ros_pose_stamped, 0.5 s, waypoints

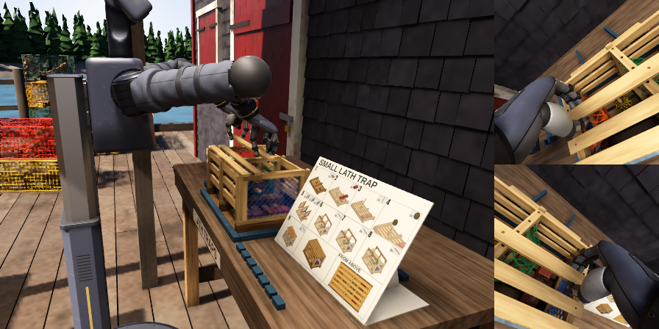R 457 -164 259, -4 0 -100, 100 -4 -4, 21, tips 15 29 124, 24 65 125, 6 65 125, -10 42 56, -22 42 51. L 466 113 259, -5 0 -100, -100 4 5, 21, tips 15 -29 124, 24 -64 126, 6 -65 125, -10 -43 56, -22 -42 51. Base. Camera -21 -1225 545, 36 89 -27, 93 -37 2
right_pose: {position: {x: 0.4572, y: -0.1639, z: 0.2593}, orientation: {x: -0.719, y: -0.694, z: 0.017, w: 0.014}}
right_gripper: {position: 0.0208}
right_thumb: {thumb_x: 0.0150, thumb_y: 0.0293, thumb_z: 0.1240}
right_index: {index_x: 0.0237, index_y: 0.0650, index_z: 0.1255}
right_middle: {middle_x: 0.0064, middle_y: 0.0653, middle_z: 0.1251}
right_ring: {ring_x: -0.0104, ring_y: 0.0419, ring_z: 0.0561}
right_little: {little_x: -0.0219, little_y: 0.0415, little_z: 0.0510}
left_pose: {position: {x: 0.4657, y: 0.1127, z: 0.2587}, orientation: {x: 0.694, y: -0.719, z: -0.017, w: 0.020}}
left_gripper: {position: 0.0208}
left_thumb: {thumb_x: 0.0152, thumb_y: -0.0287, thumb_z: 0.1243}
left_index: {index_x: 0.0241, index_y: -0.0644, index_z: 0.1256}
left_middle: {middle_x: 0.0062, middle_y: -0.0646, middle_z: 0.1253}
left_ring: {ring_x: -0.0098, ring_y: -0.0429, ring_z: 0.0560}
left_little: {little_x: -0.0218, little_y: -0.0423, little_z: 0.0508}
base: {forward: 0.0000, left: 0.0000, turn_left: 0.000}

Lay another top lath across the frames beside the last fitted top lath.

right_pose: {position: {x: 0.4544, y: -0.1624, z: 0.2355}, orientation: {x: -0.719, y: -0.695, z: 0.010, w: 0.007}}
right_gripper: {position: 0.0058}
right_thumb: {thumb_x: 0.0163, thumb_y: 0.0477, thumb_z: 0.1180}
right_index: {index_x: 0.0227, index_y: 0.0542, index_z: 0.1223}
right_middle: {middle_x: 0.0064, middle_y: 0.0553, middle_z: 0.1211}
right_ring: {ring_x: -0.0106, ring_y: 0.0421, ring_z: 0.0559}
right_little: {little_x: -0.0215, little_y: 0.0415, little_z: 0.0510}
left_pose: {position: {x: 0.4632, y: 0.1142, z: 0.2353}, orientation: {x: 0.694, y: -0.719, z: -0.010, w: 0.013}}
left_gripper: {position: 0.0061}
left_thumb: {thumb_x: 0.0169, thumb_y: -0.0478, thumb_z: 0.1187}
left_index: {index_x: 0.0221, index_y: -0.0538, index_z: 0.1224}
left_middle: {middle_x: 0.0054, middle_y: -0.0550, middle_z: 0.1211}
left_ring: {ring_x: -0.0100, ring_y: -0.0428, ring_z: 0.0559}
left_little: {little_x: -0.0212, little_y: -0.0414, little_z: 0.0514}
